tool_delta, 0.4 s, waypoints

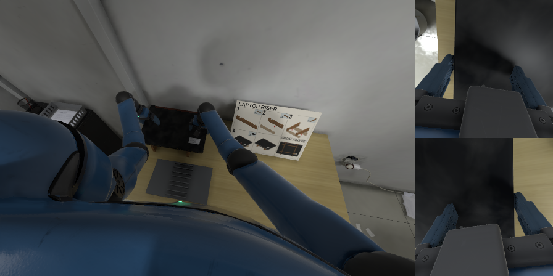R -46 761 509, -18 97 17, 97 21 -14, 94. L -344 759 562, 24 97 10, 95 -22 -20, 94. Base. Camera 1604, 0 86 51, 100 0 0

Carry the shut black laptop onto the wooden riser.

R497489508505500501500 L497509508496500500500 B500500500
